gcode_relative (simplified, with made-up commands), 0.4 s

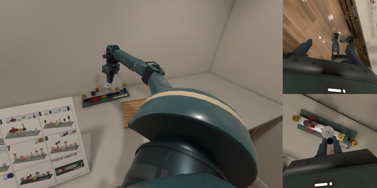R 541 -602 152, 31 -1 -95, -13 -99 -3, 20. L 306 294 338, 0 0 -100, 0 -100 0, 110. Base. Head -66 34. Camera 66 -81 491, 34 -75 -56, -91 -41 0

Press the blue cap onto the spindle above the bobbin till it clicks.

T1 G91 G1 X22.6 Y4.8 Z-12.2 A0.1 B0.1 C-0.6 S10.6
